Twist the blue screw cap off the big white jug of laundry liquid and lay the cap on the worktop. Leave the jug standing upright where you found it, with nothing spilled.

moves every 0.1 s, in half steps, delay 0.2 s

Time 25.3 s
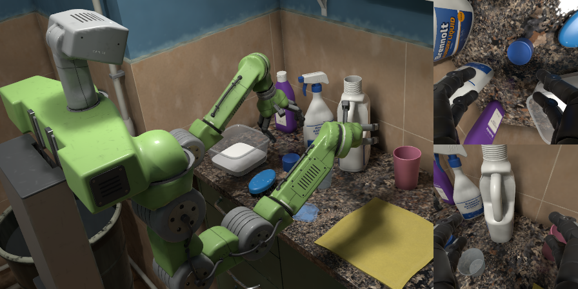C530 R565702589532544584594500465118t519433647i518567646m482567646r482433647e487703494 L520714632533592523410538477082t518549646i518451647m482451647r482549646e445698581

L491490506
hold
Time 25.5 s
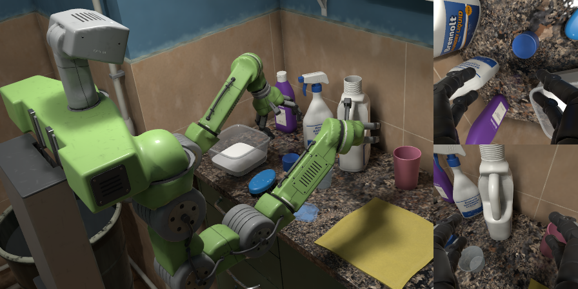C530 R565701588531545583594500465118t519433647i518567646m482567646r482433647e487702493 L519713633538589526412543479082t518549646i518451647m482451647r482549646e442700581

hold
hold
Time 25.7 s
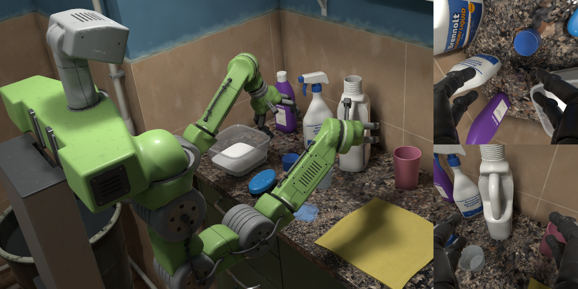C530 R565701588531545583594500465118t519433647i518567646m482567646r482433647e487702493 L519712634538588526413544479082t518549646i518451647m482451647r482549646e442700581

hold
R498498499
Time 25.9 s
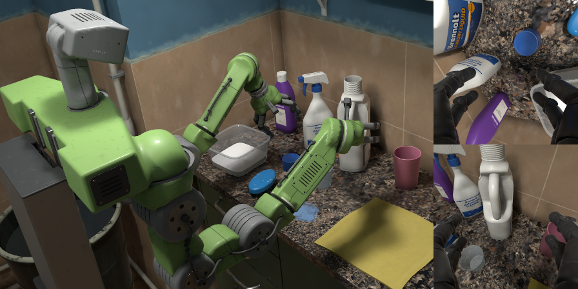C530 R565701588531545583594500465118t519433647i518567646m482567646r482433647e487702493 L519712634538589526413544479082t518549646i518451647m482451647r482549646e442700581

L498498496
L500500496
hold
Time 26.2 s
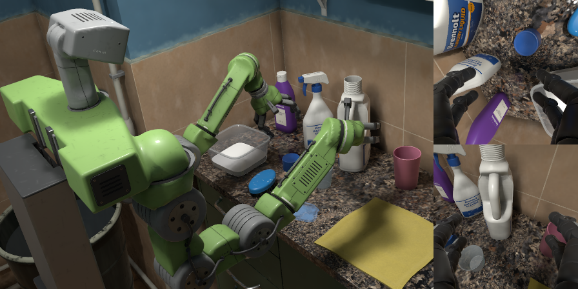C530 R565701588531545583594500465118t519433647i518567646m482567646r482433647e487702494 L519712634538589526413544479082t518549646i518451647m482451647r482549646e442700581

hold
hold
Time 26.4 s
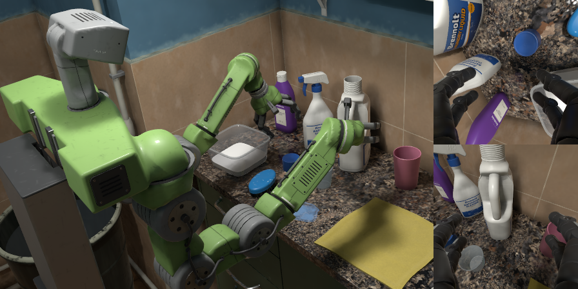C530 R565701588531545583594500465118t519433647i518567646m482567646r482433647e487702494 L519712633538589526413544479082t518549646i518451647m482451647r482549646e442700581

L498498499
hold
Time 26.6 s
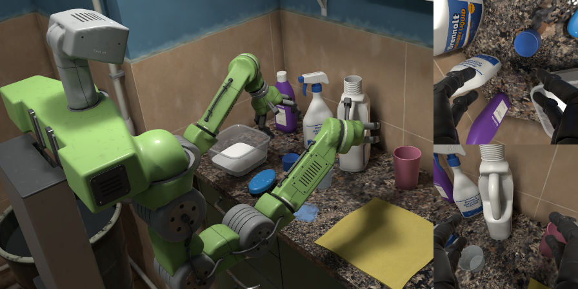C530 R565701588531545583594500465118t519433647i518567646m482567646r482433647e487702494 L519713633538589526413544479082t518549646i518451647m482451647r482549646e442700581

hold
hold
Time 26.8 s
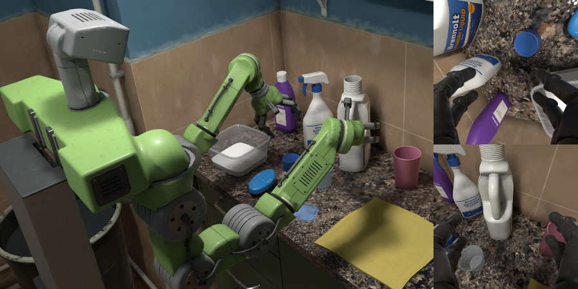C530 R565701588531545583594500465118t519433647i518567646m482567646r482433647e487702494 L519712633538589526413544479082t518549646i518451647m482451647r482549646e443700581

hold
hold
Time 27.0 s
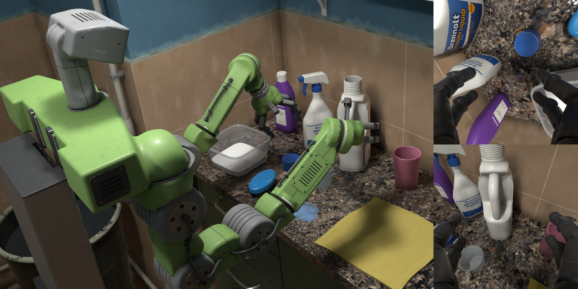C530 R565701588531545583594500465118t519433647i518567646m482567646r482433647e487702494 L519712633538589526413544479082t518549646i518451647m482451647r482549646e443700581

hold
